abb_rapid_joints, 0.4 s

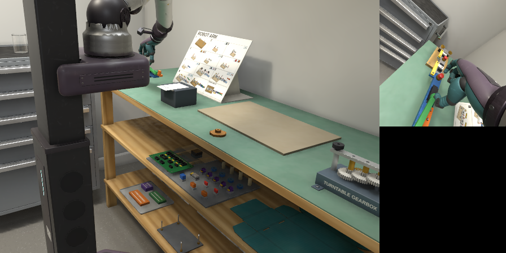R joints -33 68 23 61 31 28 -79, 472 563 979, -1 14 -99, -1 99 14, 42, tips 15 8 117, 15 87 119, 6 44 74, -10 40 66, -22 39 59. Torso joints 817. Base. Camera -328 -950 1301, 54 76 -36, 82 -57 4
MoveAbsJ [-32.8,67.6,23.1,61.0,31.4,28.1,-78.8], vmax, fine, tool0;
g_MoveTo 41.8;
Set_thumb [15.4,8.4,116.8];
Set_index [14.7,86.9,118.9];
Set_middle [5.7,43.5,74.2];
Set_ring [-9.8,40.1,66.0];
Set_little [-21.5,38.9,59.4];
Set_torso [816.8];
Set_base [0.0,0.0,0.0];

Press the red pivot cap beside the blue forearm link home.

MoveAbsJ [-40.3,54.6,15.5,67.4,27.8,32.4,-64.9], vmax, fine, tool0;
g_MoveTo 71.0;
Set_thumb [14.7,-12.1,123.0];
Set_index [15.6,105.4,123.4];
Set_middle [5.7,43.6,74.3];
Set_ring [-9.8,40.1,66.1];
Set_little [-21.2,38.9,59.2];
Set_base [0.1,0.1,0.0];
